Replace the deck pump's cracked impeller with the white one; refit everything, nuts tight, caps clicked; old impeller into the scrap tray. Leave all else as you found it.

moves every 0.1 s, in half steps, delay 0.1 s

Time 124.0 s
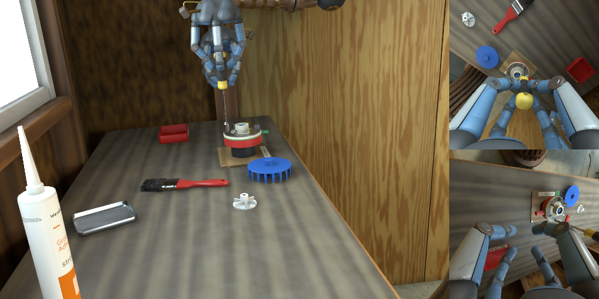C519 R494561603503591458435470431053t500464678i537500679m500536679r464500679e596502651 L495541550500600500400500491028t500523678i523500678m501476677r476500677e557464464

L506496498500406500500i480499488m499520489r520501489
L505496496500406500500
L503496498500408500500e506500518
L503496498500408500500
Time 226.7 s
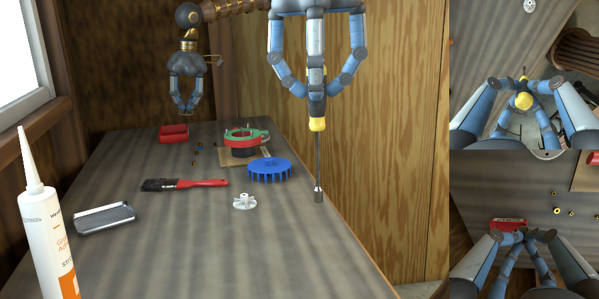C519 R459580602485599503436493423012t500484678i516500678m500516678r484499678e568493635 L535535413500600500521500598026t500523677i522500678m500477678r479500677e611443343

R488516514504500505500 Lt501485491
Lt501485491
Lt501485491
Ri485498492m497481489 Lt501484491
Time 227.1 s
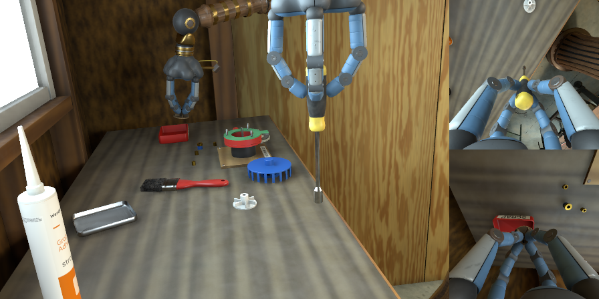C519 R457582604483598505436493423012t500484678i516500678m500516678r484499678e568494634 L535535413500600500521500598026t500523677i522500678m500477678r479500677e611443343

Lt501484491
Lt501485491
Lt501485491
Lt501485491
Lt501485491
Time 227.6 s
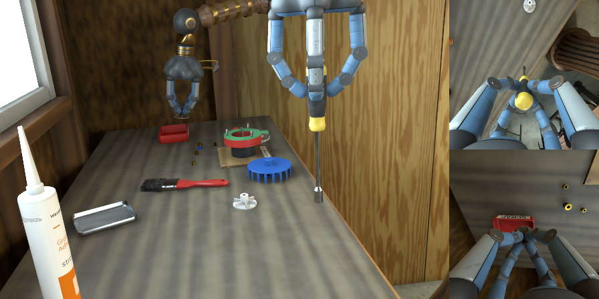C519 R457582604483598505436493423012t500484678i516500678m500515678r484499678e568494634 L535535413500600500521500598026t500523677i522500678m500477678r479500677e611443343

Lt501485491
Lt501485491
Lt501485491
R503496498 Lt501485491
R502496496 Lt501485491
Lt501485491
Lt501485491
Lt501485492i483498491
Lt501485492
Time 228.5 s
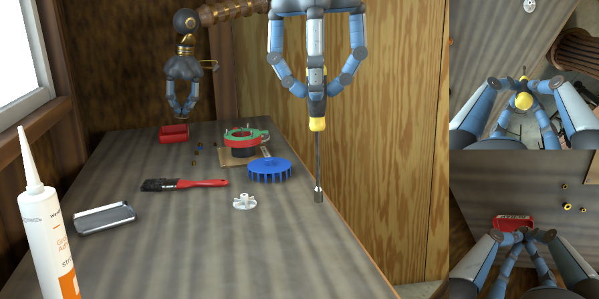C519 R457582603483598505436493423012t500484678i516500678m500515678r484499678e568494634 L535535413500600500521500598026t500523677i522500678m500477678r479500677e611443343

R496502508 Lt501485492
R481512521t500514492m496481489r517501490 Lt501484491
R468524534 Lt501484491
R462532540 Lt501484491
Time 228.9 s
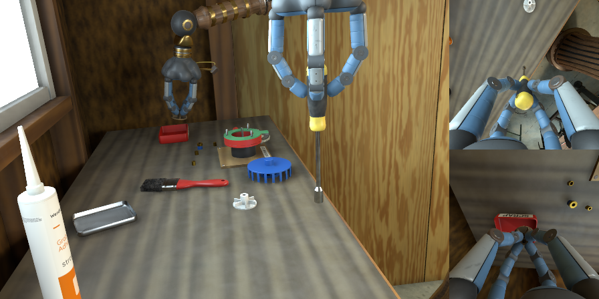C519 R453585608483598505436493423012t500484678i516500678m500516678r484499678e565496630 L535534413500600500521500598026t500523677i522500678m501477678r479500677e611443343

R468540531 Lt501484491
R485552516e476518461 Lt501484491
R498550507 Lt501484491
R502532503 Lt501484491
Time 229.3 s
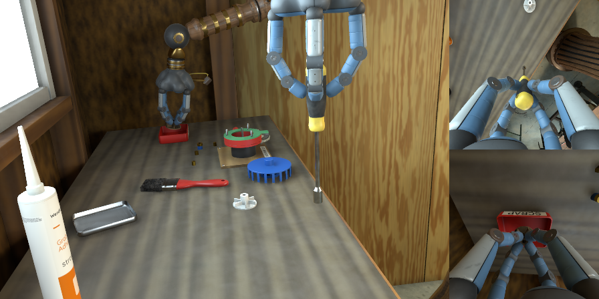C519 R448596613483599504436493423012t500484678i516500678m499516678r484499678e561499624 L534535413500600500521500598026t500523677i522500678m501477678r479500677e611443343

R504522499 Lt501484491r514501493
R503518498 Lt501484491
R503514498t500507496i493499496m498490494r509500495 Lt501484491
R502504499500500500500t500501500i499500500m500499500r501500500 Lt501484491
